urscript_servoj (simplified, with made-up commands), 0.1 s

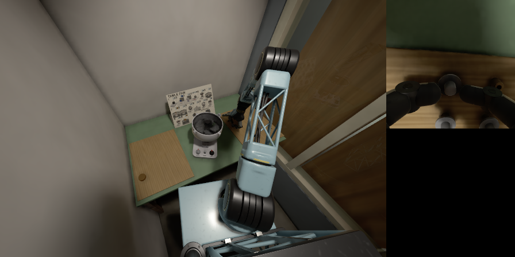R joints 26 52 1 99 4 28 -46, 694 -288 818, 5 2 -100, 95 30 6, 21, tips 0 -24 158, 30 125 157, 0 21 160, -30 124 157. Torso joints 555. Base. Camera 15 191 1700, 61 -10 -78, -16 -99 0
servoj([0.4502, 0.8989, 0.0105, 1.7197, 0.0670, 0.4851, -0.8109])
rq_move(220)
set_thumb([0.000, -0.024, 0.158])
set_index([0.030, 0.125, 0.157])
set_middle([0.000, 0.021, 0.160])
set_ring([-0.030, 0.124, 0.157])
set_torso([0.555])
set_base([0.000, 0.000, 0.0000])

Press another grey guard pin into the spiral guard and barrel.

rq_move(236)
set_thumb([0.000, -0.019, 0.158])
set_index([0.030, 0.124, 0.157])
set_middle([0.000, 0.016, 0.160])
set_base([0.000, 0.000, 0.0001])
